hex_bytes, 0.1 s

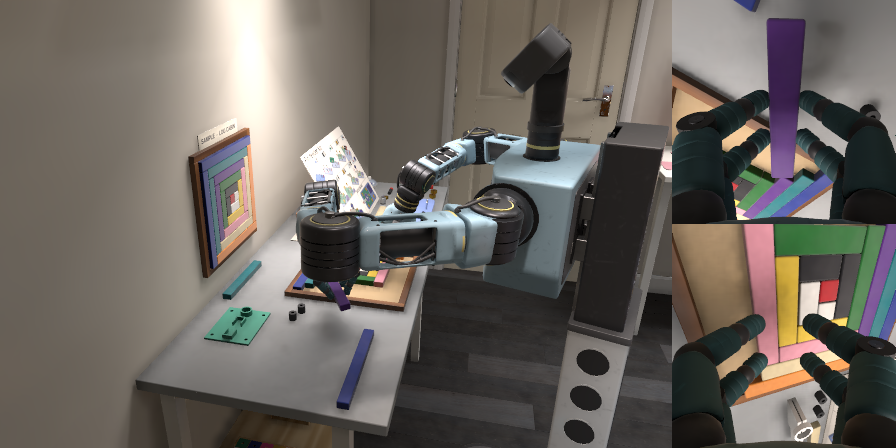R 119 605 1274, -33 94 10, -90 -35 26, 28, tips 19 -22 131, 19 22 131, -19 22 131, -19 -22 131. L -8 594 1062, 12 99 3, -96 12 -26, 20, tips 18 18 131, 19 -18 131, -19 -18 131, -19 17 131. Base. Camera 675, -1 38 92, 100 1 0

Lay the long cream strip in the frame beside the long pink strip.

6B785482283C815803BFB80080080080080080080080080080080080078476881C86B7BA681F4D800800800800800800800800800800800800800800800
